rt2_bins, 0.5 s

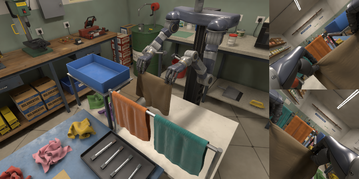R 590 58 298, 51 22 -83, 76 33 56, 3, tips 15 33 124, 21 51 126, 3 52 128, -13 47 122, -28 49 110. L 539 247 297, 55 8 -83, -82 -12 -55, 3, tips 18 -32 125, 21 -50 125, 8 -50 126, -13 -47 122, -28 -49 110. Base. Camera 1140 846 845, -42 -69 -58, -84 55 -5

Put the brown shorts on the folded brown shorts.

0 145 76 136 130 125 128 255 128 128 128 128 128 128 128 128 128 128 128 128 128 128 128 144 76 136 128 124 128 255 128 128 128 128 128 128 128 128 128 128 128 128 128 128 128 128 128 128
